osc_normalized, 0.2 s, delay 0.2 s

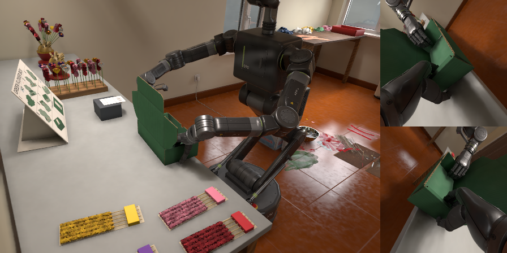R 587 -121 794, 23 10 -97, 7 99 11, 35, tips 15 23 123, 21 73 125, 4 73 125, -12 70 122, -28 72 109. L 603 137 779, 26 -4 -96, 4 100 -3, 36, tips 15 -21 125, 21 -73 125, 4 -73 125, -12 -73 122, -28 -75 109. Base. Camera 1107 874 1439, -52 -69 -50, -82 57 6

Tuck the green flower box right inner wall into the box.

[0.001, -0.014, 0.001, -0.018, -0.005, -0.010, 0.77, 0.002, 0.028, -0.010, 0.000, -0.029, -0.005, 0.000, -0.022, -0.006, 0.000, -0.022, 0.000, 0.004, -0.020, 0.000, 0.000, 0.000, 0.000, 0.000, 0.000, 0.000, 0.14, 0.000, 0.000, 0.000, 0.000, 0.000, 0.000, 0.000, 0.000, 0.000, 0.000, 0.000, 0.000, 0.000, 0.000, 0.000, 0.000, 0.000, 0.000]
